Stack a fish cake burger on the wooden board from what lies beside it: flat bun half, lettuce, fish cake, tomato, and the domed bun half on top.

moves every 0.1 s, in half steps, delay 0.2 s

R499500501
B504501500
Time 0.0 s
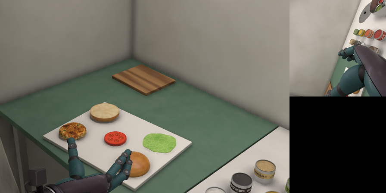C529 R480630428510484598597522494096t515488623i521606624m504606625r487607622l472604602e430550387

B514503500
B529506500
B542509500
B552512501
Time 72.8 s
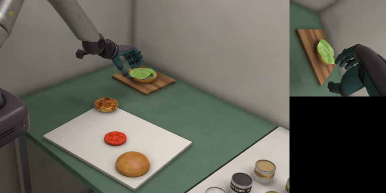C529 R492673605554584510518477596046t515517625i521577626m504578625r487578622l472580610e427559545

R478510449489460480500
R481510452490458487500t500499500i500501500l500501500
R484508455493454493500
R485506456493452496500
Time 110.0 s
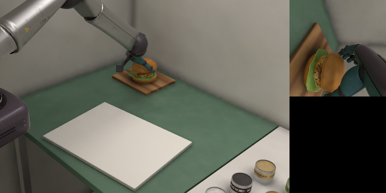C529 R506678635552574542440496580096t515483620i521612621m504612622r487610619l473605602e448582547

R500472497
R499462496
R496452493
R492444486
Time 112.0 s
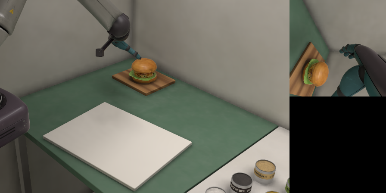C529 R491654612552574543440496580096t515480618i521614620m504614620r487615617l472610598e435550533

hold
hold
hold
hold
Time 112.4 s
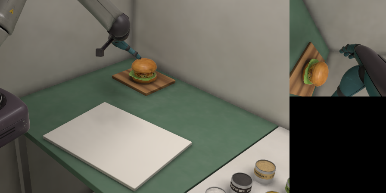C529 R491654612552574542440496580096t515480618i521614620m504614620r487615617l472610598e435550533

done
